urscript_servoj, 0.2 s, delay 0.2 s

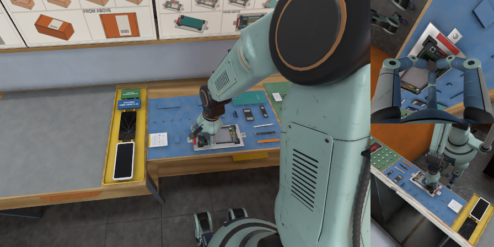R joints -12 22 123 -4 26 6, 369 80 853, 0 0 -100, 99 16 0, 21, tips 0 -19 132, 16 8 132, -16 9 132. Torso joints 254. Base. Camera 42 203 1488, 53 -6 -85, -10 -99 0
servoj([-0.2010, 0.3882, 2.1539, -0.0726, 0.4536, 0.1039])
rq_move(218)
set_thumb([0.000, -0.019, 0.132])
set_index([0.016, 0.008, 0.132])
set_middle([-0.016, 0.009, 0.132])
set_torso([0.254])
set_base([0.000, 0.000, 0.0000])

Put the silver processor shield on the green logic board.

servoj([-0.2021, 0.3809, 2.1920, -0.0715, 0.4248, 0.2424])
rq_move(244)
set_thumb([0.000, -0.017, 0.131])
set_index([0.011, 0.007, 0.130])
set_middle([-0.013, 0.007, 0.130])
